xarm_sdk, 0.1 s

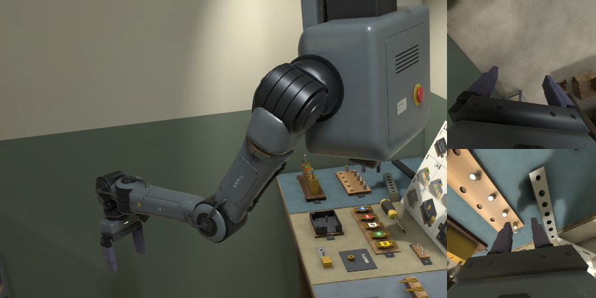R 270 -646 79, -4 7 -100, -96 -27 2, 40. L 609 221 95, 0 0 -100, 0 100 0, 94. Camera -462 1088 777, 60 -75 -29, -80 -59 -12
right.set_servo_cartesian([270.2, -646.4, 79.0, 178.8, 4.7, -74.1])
right.set_gripper_position(366)
left.set_servo_cartesian([609.0, 221.4, 94.5, 180.0, 0.0, -180.0])
left.set_gripper_position(850)

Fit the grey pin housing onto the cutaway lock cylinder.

right.set_servo_cartesian([226.3, -654.8, 73.5, 179.4, 8.1, -66.5])
left.set_servo_cartesian([608.8, 221.4, 94.5, 179.9, 0.0, -179.9])
